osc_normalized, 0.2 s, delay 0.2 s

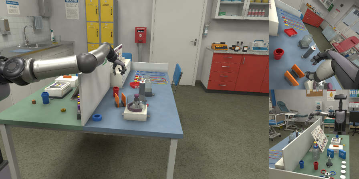R 511 -508 234, 16 10 -98, 51 -86 -1, 32, tips 13 17 105, 20 62 106, 5 62 105, -8 34 56. Base. Camera -661 -717 560, 94 8 -34, 10 -99 3

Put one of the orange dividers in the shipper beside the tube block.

[-0.010, -0.001, -0.232, 0.001, -0.013, -0.061, 0.19, 0.000, 0.000, 0.000, 0.000, 0.000, 0.000, 0.000, 0.000, 0.000, 0.000, 0.000, 0.000, 0.000, 0.000, 0.000]
